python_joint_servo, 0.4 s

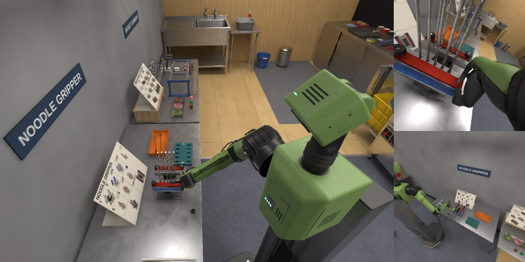R joints -21 39 87 -75 125, 264 -524 903, 16 -6 -98, -35 -94 0, 13, tips 18 27 107, 18 66 108, 7 44 63, -10 42 56. Torso joints 941. Base. Camera 437 226 1973, -26 -71 -65, -93 36 -2
arm.servo_j([-0.360, 0.673, 1.514, -1.312, 2.186])
arm.gripper.move(0.013)
arm.move_thumb(0.018, 0.027, 0.107)
arm.move_index(0.018, 0.066, 0.108)
arm.move_middle(0.007, 0.044, 0.063)
arm.move_ring(-0.010, 0.042, 0.056)
torso.move(0.941)
base.move(0.000, 0.000, 0.000)

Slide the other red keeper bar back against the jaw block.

arm.servo_j([-0.359, 0.673, 1.513, -1.312, 2.185])
arm.gripper.move(0.015)
arm.move_thumb(0.018, 0.025, 0.107)
arm.move_index(0.017, 0.068, 0.108)
arm.move_ring(-0.010, 0.042, 0.057)
